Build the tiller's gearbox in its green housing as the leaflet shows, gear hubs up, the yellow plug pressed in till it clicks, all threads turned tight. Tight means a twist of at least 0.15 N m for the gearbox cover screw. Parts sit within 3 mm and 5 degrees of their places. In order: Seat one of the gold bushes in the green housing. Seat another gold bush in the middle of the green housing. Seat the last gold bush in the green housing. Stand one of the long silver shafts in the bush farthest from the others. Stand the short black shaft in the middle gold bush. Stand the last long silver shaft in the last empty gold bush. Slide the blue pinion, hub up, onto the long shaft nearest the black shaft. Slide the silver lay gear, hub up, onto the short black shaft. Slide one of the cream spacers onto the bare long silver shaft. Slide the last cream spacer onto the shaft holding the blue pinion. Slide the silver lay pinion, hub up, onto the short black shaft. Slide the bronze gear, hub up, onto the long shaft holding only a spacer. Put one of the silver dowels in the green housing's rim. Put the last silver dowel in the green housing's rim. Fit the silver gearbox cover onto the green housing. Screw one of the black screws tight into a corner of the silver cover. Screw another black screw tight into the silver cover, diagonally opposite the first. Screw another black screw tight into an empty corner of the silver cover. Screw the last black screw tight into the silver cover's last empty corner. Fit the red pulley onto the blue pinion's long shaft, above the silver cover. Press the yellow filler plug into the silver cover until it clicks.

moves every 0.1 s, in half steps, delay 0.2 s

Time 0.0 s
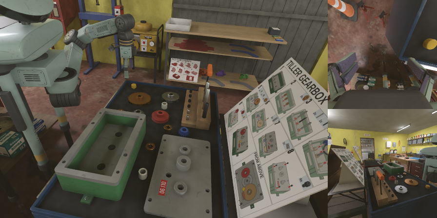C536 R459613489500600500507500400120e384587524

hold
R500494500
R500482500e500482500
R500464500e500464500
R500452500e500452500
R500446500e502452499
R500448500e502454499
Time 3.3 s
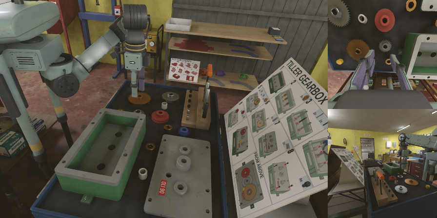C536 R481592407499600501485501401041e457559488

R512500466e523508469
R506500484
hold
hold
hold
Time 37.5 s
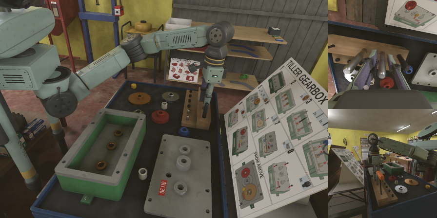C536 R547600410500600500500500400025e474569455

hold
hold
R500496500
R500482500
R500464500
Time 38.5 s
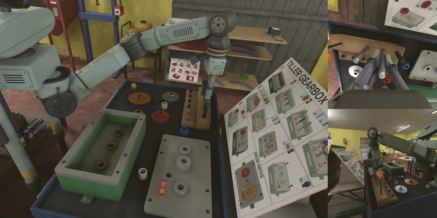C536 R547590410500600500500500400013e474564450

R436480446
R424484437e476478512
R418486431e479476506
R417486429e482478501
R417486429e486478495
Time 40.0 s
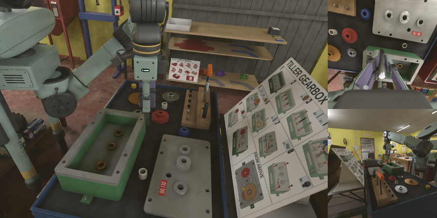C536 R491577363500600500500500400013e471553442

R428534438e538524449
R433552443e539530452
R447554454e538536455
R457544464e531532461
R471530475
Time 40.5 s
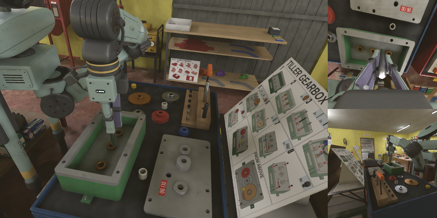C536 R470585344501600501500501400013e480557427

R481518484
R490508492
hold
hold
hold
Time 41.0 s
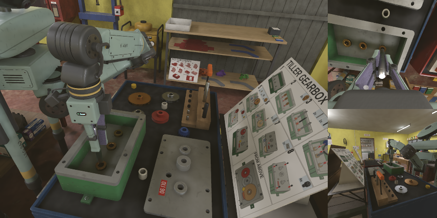C536 R464591339500600500500500400013e482559423

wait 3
R500508500
R500516500
R500520500
R500518500
R500522500
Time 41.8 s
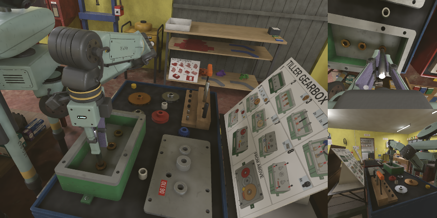C536 R464594339500600500500500400013e483560423

R500528500
R500528500
R500520500
hold
R500502500
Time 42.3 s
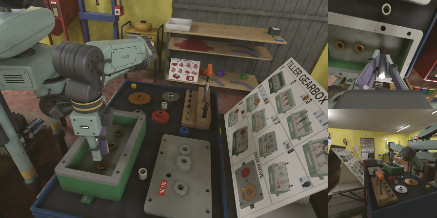C536 R464600339500600500500500400013e484562424

hold
hold
R500502500500500500511
hold
hold
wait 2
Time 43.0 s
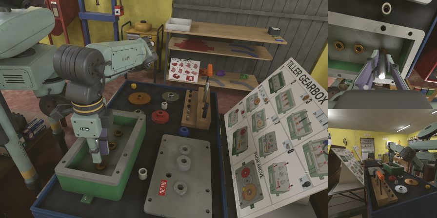C536 R464601339500600500500500400022e484563424

hold
R500488500
R500468500
R500446500
R500432500
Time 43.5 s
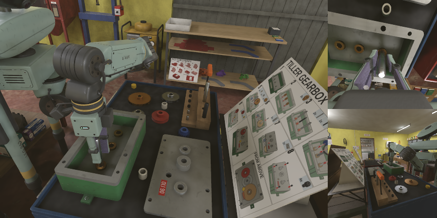C536 R464599339500600500500500400024e484563424

R501426502
R502424501
R518436512
R540454527
R563478543500502500503
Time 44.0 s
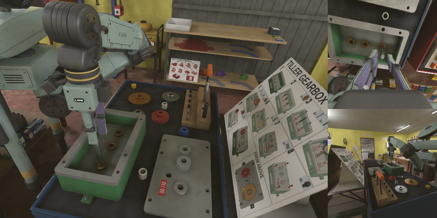C536 R464581340500600500500500400024e481556422

R581498557500502500503e504524548
R589510562500502500503e499522558
R591514565502502499500e491514560
R591514565502504499500e486510555
R588512562e485508547
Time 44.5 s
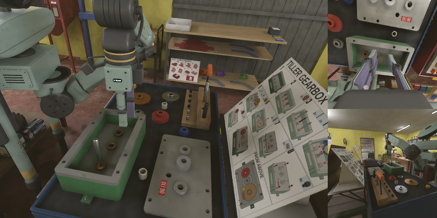C536 R485578355499600500498500400027e480560434

R591512563499502498500e486508543
R591512563499502498500e489508536
R591514565e489508530
R589512564502504499500e493506520
R591512563e496506516
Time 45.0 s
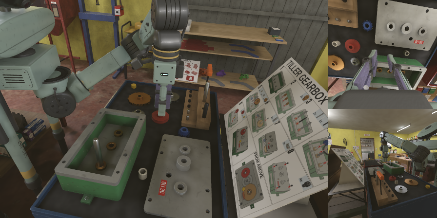C536 R509582371499600499496499400027e477563444

R591512563501502498500e500506508
R591514563501502498500e503508503
R588512560499504498500e505508497
R583512555e508506492
R567510544501502498500
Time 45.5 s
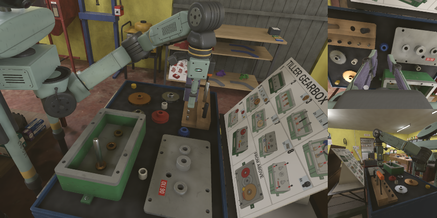C536 R532585388499600500493500400027e477565446

R552508534
R535504522
R522502513
hold
hold
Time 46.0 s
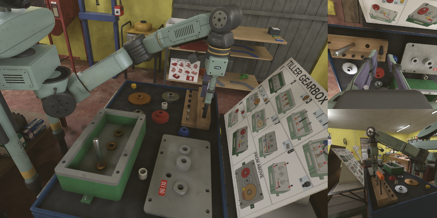C536 R545587397499600500492500400027e479566443

hold
hold
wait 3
R500514500
R499530502
R499544502
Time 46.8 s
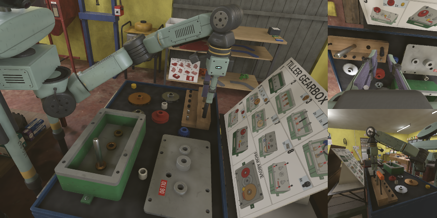C536 R545586396500600500492500400027e479566443

R501546502
R500546500
R500542500
R500532500
R500520500
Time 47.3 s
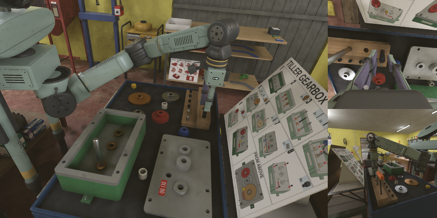C536 R545598397500600500492500400027e480572449

R500510500
R500504500
hold
R500500500500502500473
hold
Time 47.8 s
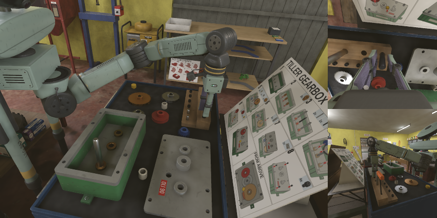C536 R545602397500600500492500400027e480574450

hold
hold
hold
hold
hold
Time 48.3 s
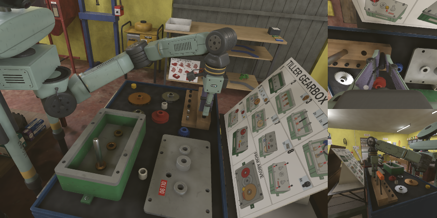C536 R545602397500600500491500400013e480574450

hold
R500490500
R500472500
R499456498
R499448498
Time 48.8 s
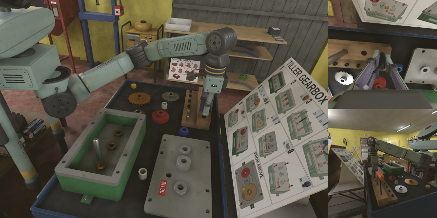C536 R545601397500600500491500400013e480573450

R493448498
R481454491
R460462480
R434474468
R415480458
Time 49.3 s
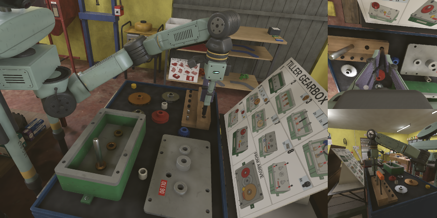C536 R543589396500600500491500400013e479567446

R405482455
R402482451
R403482453
R400482450e481476505
R400482452e480472501
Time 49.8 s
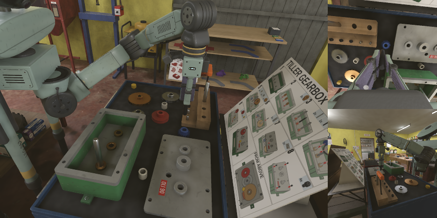C536 R519583384501600501491501400013e473562450

R400482452e482472496
R400484452e485474491
R399488448e486474487
R402496449e494480485
R404516451e516504481
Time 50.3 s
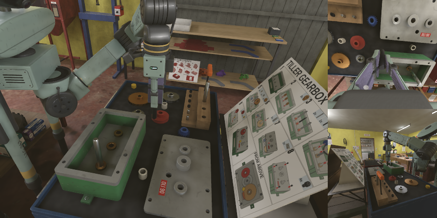C536 R494579371501600501491501400013e469555449

R415542458e523518486
R431558464e520518491
R445554473e526526489
R457544478e533532485
R471530485e522524490
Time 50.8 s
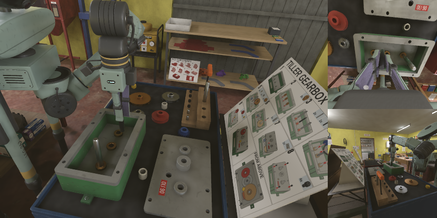C536 R474586361501600501491501400013e471556446

R483516492
R493506498
hold
hold
hold
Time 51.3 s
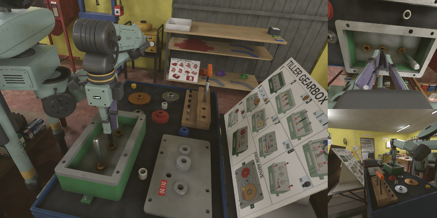C536 R467593358500600501491501400013e476560443

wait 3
R500508500
R499516498
R500520500
R500520500
R500524500
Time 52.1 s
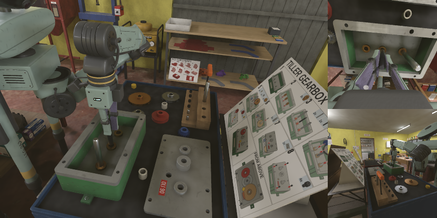C536 R467595358500600500491500400013e476561443

R500528500
R500524500
R500518500
R500510500
hold
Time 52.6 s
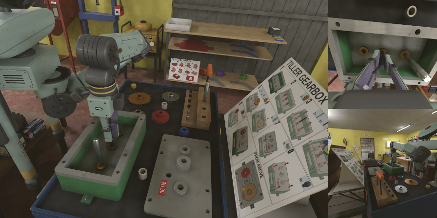C536 R467601358500600501491501400013e477563444

hold
R500502500500500500511
hold
hold
hold
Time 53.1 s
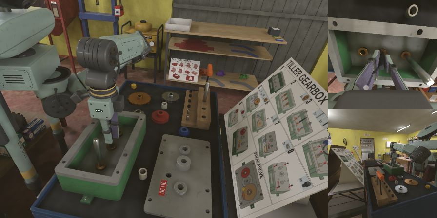C536 R467602358500600500491500400014e477564444

hold
hold
R500488500
R500468500
R500448500
R500434500
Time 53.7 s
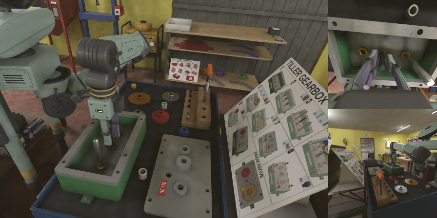C536 R467602358500600500491500400024e477564444

R508430506500498500500
R521436517
R542454533500496500503e489496520
R565476549500494500503e491512536
R580492562500492500500e493526543
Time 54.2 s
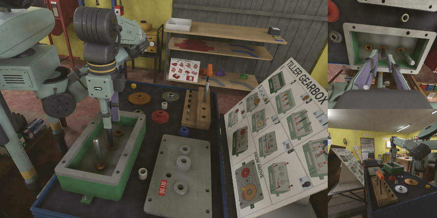C536 R469586359500600500492500400024e475559443

R586496568500492500500e493530543
R586496568502492499500e486518541
R586496568502492499500e477502537
R586498568501492498500e472494534
R587498570501492498500e472492528
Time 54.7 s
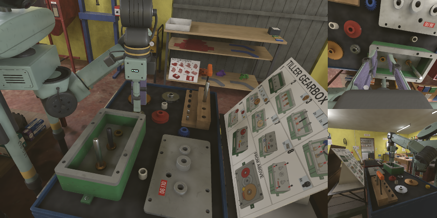C536 R488582375499600500498499400027e473564453

R589496570501492498500e478492520
R586496568499492498500e485492512
R588496568499492498500e489490505
R588498568501492498500e493490498
R589496570501492498500e501488489
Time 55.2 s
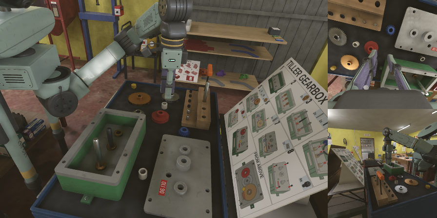C536 R513581394499600499506499400027e466562459

R589496570501492498500e507492486
R586496566501492498500e511492479
R586498566501492498500e515492471
R578498560501492498500e519492468
R565498549501494498500e519494468
